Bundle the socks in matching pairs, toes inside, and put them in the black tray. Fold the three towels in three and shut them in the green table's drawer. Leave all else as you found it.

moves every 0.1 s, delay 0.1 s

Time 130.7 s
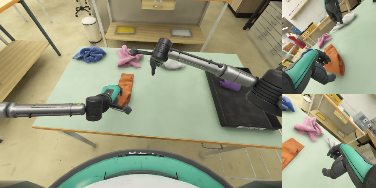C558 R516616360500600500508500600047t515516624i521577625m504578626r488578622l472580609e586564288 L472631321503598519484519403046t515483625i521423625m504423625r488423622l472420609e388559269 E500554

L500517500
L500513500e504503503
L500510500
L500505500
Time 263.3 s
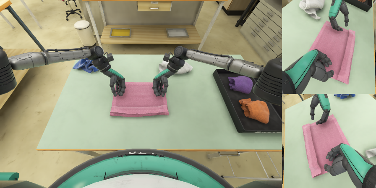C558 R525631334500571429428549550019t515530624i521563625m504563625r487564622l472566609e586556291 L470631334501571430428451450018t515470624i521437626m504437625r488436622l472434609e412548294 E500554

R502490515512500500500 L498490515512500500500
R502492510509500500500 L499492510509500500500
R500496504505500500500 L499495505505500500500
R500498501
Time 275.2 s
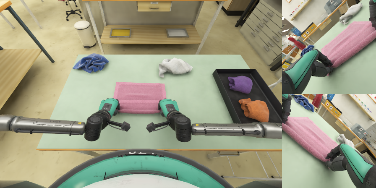C558 R525639310497598521488479597001t515541625i521558626m503556626r487549622l472551609e610568262 L469639311503598522488522403000t514458625i521444627m503444626r487453622l472451609e387561267 E500554

R502485504497501499500 L499486503496500501500
R502480506496500499500e504487506 L499481505495500501500
R502478510494500499500e503485509 L499478509494499501500
R501479514492500499500e501485511 L500478514492499501500
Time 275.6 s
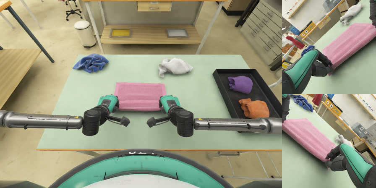C558 R526632312498599516488484598001t515541625i521558626m502556626r487548622l472551609e611564264 L469632313502599516488516402000t514458625i521444627m504444626r487453622l472451609e386557268 E500554

R500480519489500499500 L500480519490500501500
R500482522488500498500 L500482522489500501500
R500485525488500498500 L499485525488500502500
R500488527488500498500 L500488527487500502500e508485518
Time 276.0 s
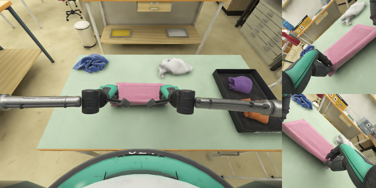C558 R526625320500600500488500599000t515541625i521558626m503555626r487548622l472551609e610559270 L469625321500600500488500401000t514458625i521444627m504444626r487453622l472451609e387551272 E500554

R500492528487500499500m502487494 L500491528487500501500e511486519
R501495528487500499500 L500495527487500501500
R500497528487500498500 L499497528487500502500
R500498527487500498500 L499498528487500502500
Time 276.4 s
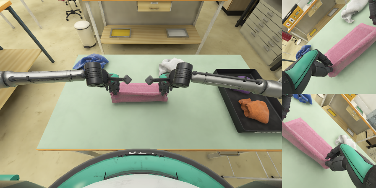C558 R526623330502598482488518598000t515541625i521558626m503555625r487548622l472551609e604557278 L469623331498598482488482402000t514458625i521444627m504445625r487453622l472451609e392547280 E500554

R500501527487501498500 L499501527487500502500
R501504527487501498500 L499504527488500501500
R500507527487500498500e476498520 L499507527488500501500
R500510526488500498500i498475488 L499510526488500502500
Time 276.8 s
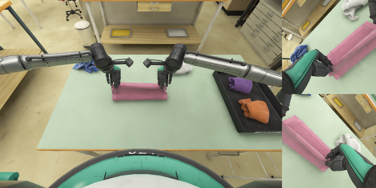C558 R526624341504593463489537592000t516543624i521558626m503555626r487548622l472551609e595556286 L469624341496593464488464407000t514458625i521445627m504445625r487453622l472451609e401547287 E500554

R501513525488500498500 L499513525488500502500
R501515524488500499500 L500516523488500502500
R501517521490500499500 L500517520490500502500e533507515
R501518516491500498500 L499518517491500501500
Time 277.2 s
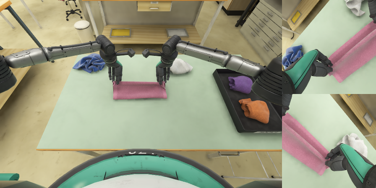C558 R526630350506585448489552585000t516543624i522558626m503555625r487548622l472551609e583558292 L469630350494585448489448415000t514458625i521445626m504445625r487453622l472451609e414550294 E500554

R500516512494500499500 L499516512494500501500
R500515508496500499500 L499515507496500501500
R501509504 L499509504
hold
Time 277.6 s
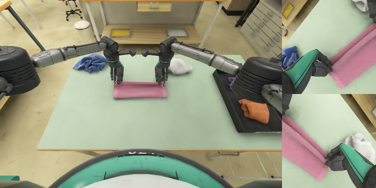C558 R526636353507581442490558581000t516543624i522558626m503555625r487548622l472551609e574560295 L469636354493581442490442419000t514458625i521445626m504445625r487453622l472451609e422553297 E500554

hold
R501500500
L499500500
R501502504497500499500 L499502504497500501500
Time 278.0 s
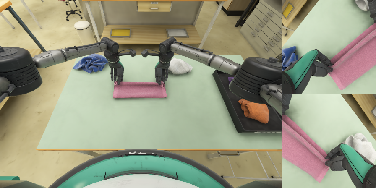C558 R526636353507582443490558581000t516543624i522558626m503555625r487548622l472551609e574560295 L469636354493582443490442419000t514458625i521445626m504445625r487453622l472451609e422554297 E500554

R501503507494500499500 L499503507494500501500
R500503506495501499500 L499502506495500501500
L499501502
hold
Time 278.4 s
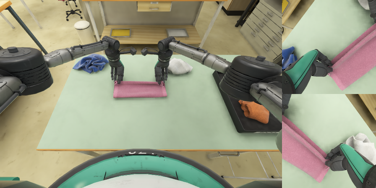C558 R526637355507578438491563577000t516543624i522558626m503555625r487548622l472551609e567560296 L469637355493578438490438423000t514458625i521445626m504445625r487453622l472451609e429555298 E500554

R501499499500500500500 L499499499500500500500
hold
hold
Li498525488
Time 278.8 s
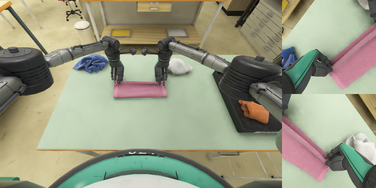C558 R526637355507578438491563577000t516543624i522558626m503555625r487548622l472551609e567560296 L469636356493578438490437423000t514458625i521445626m504445625r487453622l472451609e429555298 E500554

Rt504531483i498480491m502492495r500503500l500502501 Lt505467483i499519491m501508496r500497500l500497500
Rt501510494i499493496m502501498r500508500l499507501 Lt503489494i499505497m500500499r500489501l500493500
Rt499491500i500504499m501508500r500512500l500513500 Lt502508499i501492500m500492500r500486500l500487500
Rt499486500i501505499m500509500r501509500l500511500 Lt503513500i503492499m500491501r501490499l500485500
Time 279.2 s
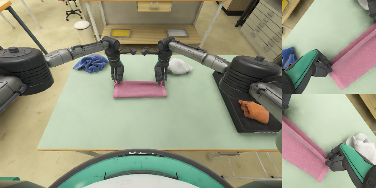C558 R526637355507578438491563577004t517541623i521561626m504558625r487556622l472558610e567560296 L469636356493578438490437423003t514460624i520442626m504442625r487444622l472444609e429555298 E500554

Rt498486501i500504499m500508501r500509500 Lt502513500i502492499m501491500r500492499l500490500
Rl501505500 Lt500509500m500496500r500495500
Rt500498500i500501500m500501500 Lt500502500i500499500m500499500
Rt500501500m500499500 Lm500501500
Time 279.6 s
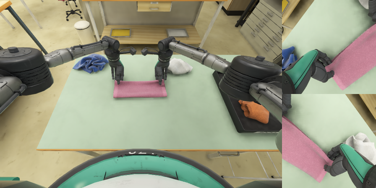C558 R526637355507578438491563577022t515528624i521565625m504565625r487564622l473567609e567560296 L469637356493578438490437423023t515472624i521435625m504435625r487436621l472434609e429555298 E500554

hold
R500499501 L501500501
R500499502501500500500 L501500502
R500499503502500500500 L500500503502500500500
R500499506504500501500 L499499506505500500500
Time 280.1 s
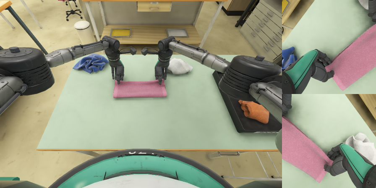C558 R526637356507578438491562578021t515529624i521565625m504564625r487565622l473567609e567560296 L469637356493578438490438422021t516471624i521435625m504435625r487435622l472434609e429555298 E500554

R500498510507500501500 L499498509507500499500
R500496513511500501500 L500495513510500499500
R500493515514500501500 L500492515514500498500
R501487514515500502500 L499487514516500498500
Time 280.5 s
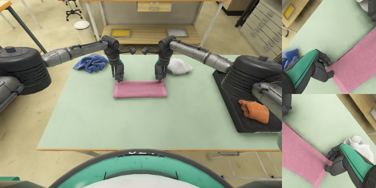C558 R526636360506585448490552585021t515529624i521565625m504564625r487565622l473567609e571559296 L469636361493585448490448415021t516471624i521435625m504435625r487435622l472434609e425553297 E500554

R500481511515500502500 L499482511515500498500
R500477506513500502500e525490496 L500477507513500498500e477485496
R500476502511500502500e524489495 L500476503511500499500
R501480499509500501500 L500480499509500499500
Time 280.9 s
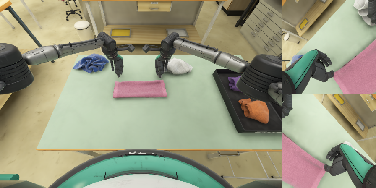C558 R526628365504594466489534593021t515529624i521565625m504564625r487565622l473567609e581555294 L469628366496594467488466407021t516471624i521435625m504435625r487435622l472434609e415548296 E500554

R500485498507500501500 L500484497507500499500
R500492498 L500491497
R500496499
R500499500500500500500 L500500500
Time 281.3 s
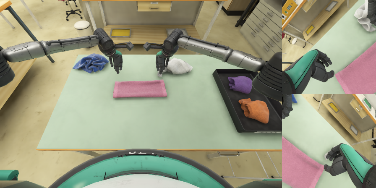C558 R526623365503597474489526596021t515529624i521565625m504564625r487565622l473567609e585554292 L469623366497597475488475404021t516471624i521435625m504435625r487435622l472434609e411546294 E500554

hold
hold
B494500500
B483499500
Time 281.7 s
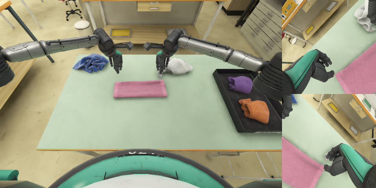C558 R526623365503597474489526596021t515529624i521565625m504564625r487565622l473567609e585554292 L469623365497597474488474404021t516471624i521435625m504435625r487435622l472434609e411546293 E500554

L500498498 B468498500
B455497500
B445497501
B440497501
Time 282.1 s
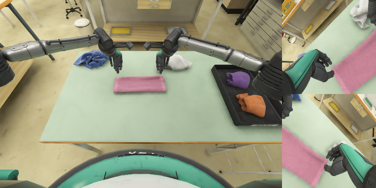C558 R526623365503596474489526596021t515529624i521565625m504564625r487565622l473567609e585554288 L469623365497596474488474404021t516471624i521435625m504435625r487435622l472434609e411546290 E500554

B438497501
B439497500
R500501501 B445497500
B454498500
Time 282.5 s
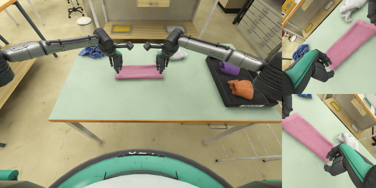C558 R526622365503597474489526596021t515529624i521565625m504564625r487565622l473567609e586554290 L469622366497597474488474404021t516471624i521435625m504435625r487435622l472434609e411546292 E500554

B466498501
B480499500
hold
hold
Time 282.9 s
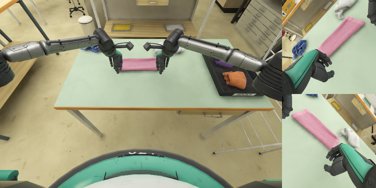C557 R526622366503597475489525596021t515529624i521565625m504564625r487565622l473567609e585554294 L469622366497597475488475404021t516471624i521435625m504435625r487435622l472434609e411546296 E500554

hold
hold
hold
E498500
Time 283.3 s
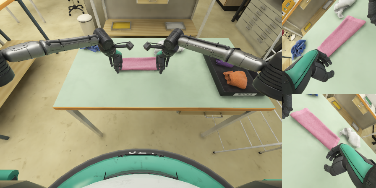C558 R526623365503597474489526596021t515529624i521565625m504564625r487565622l473567609e585554292 L469623365497597474488474404021t516471624i521435625m504435625r487435622l472434609e411546294 E500554

E481498
E452496
E420493
E399491
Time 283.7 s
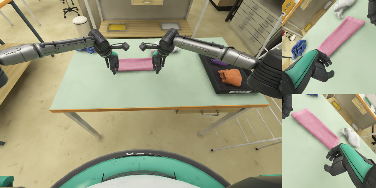C557 R512623367506597475479526594021t515529624i521565625m504564625r487565622l473567609e578554300 L455623362499597474498474403021t516471624i521435625m504435625r487435622l472434609e405546284 E494554

E398491
E418493
hold
hold
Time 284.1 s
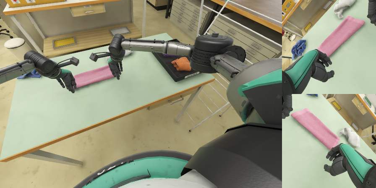C555 R458624361515597479444526579021t515529624i521565625m504564625r487565622l473567609e545555325 L407624334509597476535474410021t516471624i521435625m504435625r487435622l472434609e391547244 E471552

hold
hold
hold
hold
hold
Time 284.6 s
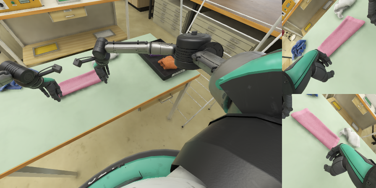C555 R451624358516597480440526576021t515529624i521565625m504564625r487565622l473567609e540555327 L402624329511597476540474412021t516471624i521435625m504435625r487435622l472434609e390547238 E469552

Re500504499
Re501514495
R500500499e501524491
Re499526489
R500500500e498526488
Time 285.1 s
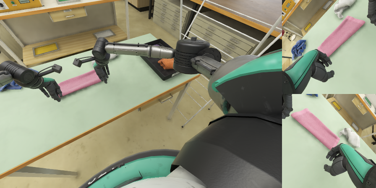C555 R451624358516597479440526576021t515529624i521565625m504564625r487565622l473567609e540563324 L402624329511597476540474412021t516471624i521435625m504435625r487435622l472434609e390547238 E469552

Re496526487
Re494526485
Re493525484
Re491523482
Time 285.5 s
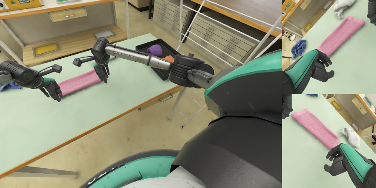C555 R451624358516597479441526576021t515529624i521565625m504564625r487565622l473567609e538574318 L402624329511597476540474412021t516471624i521435625m504435625r487435622l472434609e390547238 E469552

R500500499e489523481
Re487521480
R504500499501500501500t500495500i500505500m500505500r500505500l500505500e494520482
R514500498504500502500t500490500i500510500m500511500r500511500l500510500e513517487
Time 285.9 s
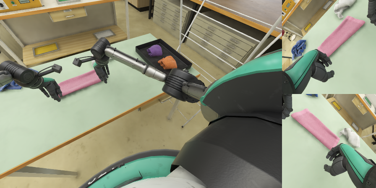C555 R451624358516597479441526576021t515529624i521565625m504564625r487565622l473567609e534583310 L402624329511597476540474412021t516471624i521435625m504435625r487435622l472434609e390547238 E469552

R526500496507501504500t500489500i500511500m500511500r500511500l500511500
R536500495509502506500
R543501493510502508500
R549501492512501509500
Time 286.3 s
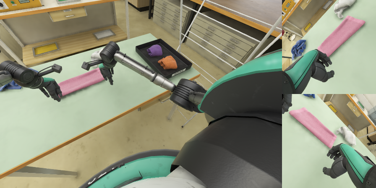C555 R463624357508599489441513579043t515518624i521576625m504576625r487576622l473579610e552589305 L402624329511597476540474412021t516471624i521435625m504435625r487435622l472434609e390547238 E469552

R553502490512502509500
R554502490512502509500
R554503490513502510500
R554503490513502510500
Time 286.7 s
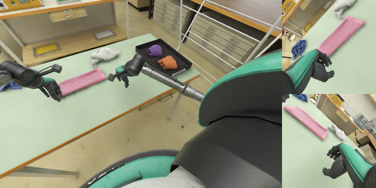C555 R481624355497600505442494582044t515517624i521577625m504576625r487577622l473579610e574589296 L402624329511597476540474412021t516471624i521435625m504435625r487435622l472434609e390547238 E469552

R553504490513502510500
R553505490513502509500
R551506489512501509500
R551508490512501508500
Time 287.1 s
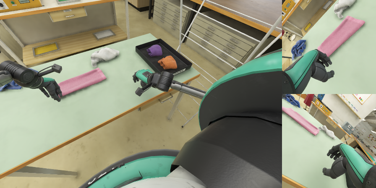C555 R506625351482595527448467579044t515517624i521577625m504576625r487577622l473579610e603577274 L402624329511597476540474412021t516471624i521435625m504435625r487435622l472434609e390547238 E469552

R552510490512502508500
R554513490512502508500
R553515491513502508500
R551518491514503509500
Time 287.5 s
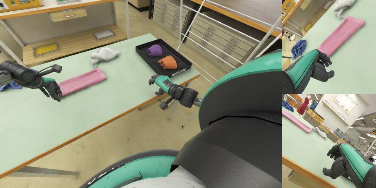C555 R527629347472586543454448572044t515517624i521577625m504576625r487577622l473579609e605576246 L402624329511597476540474412021t516471624i521435625m504435625r487435622l472434609e390547238 E469552

R548523492514503509500
R544531492513501509500
R538538494513500509500
R532544495513501509500
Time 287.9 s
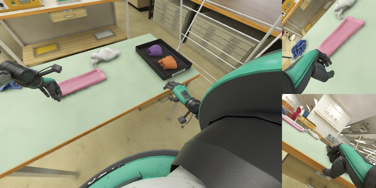C555 R546638345463571560462430561044t515517624i521577625m504576625r487577622l473579609e590585231 L402624329511597476540474412021t516471624i521435625m504435625r487435622l472434609e390547238 E469552

R524547498512501508500
R513546500509500506500
R505541503507500504500
R500534505504500502500
